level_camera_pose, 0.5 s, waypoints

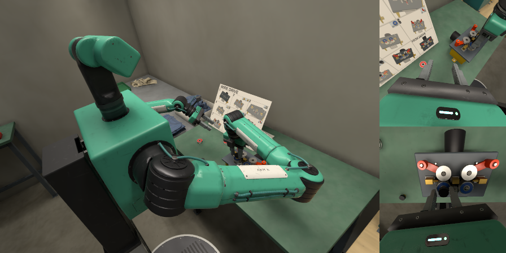R 103 719 757, 0 100 0, 69 0 -72, 33. L -3 653 945, 71 66 -24, -33 0 -94, 50. Base. Camera 851, -10 56 82, 98 18 0
R526680439500600500569500428033 L499663486571566476467500406050 B500500500

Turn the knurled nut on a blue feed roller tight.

R526680439500600501597500524033
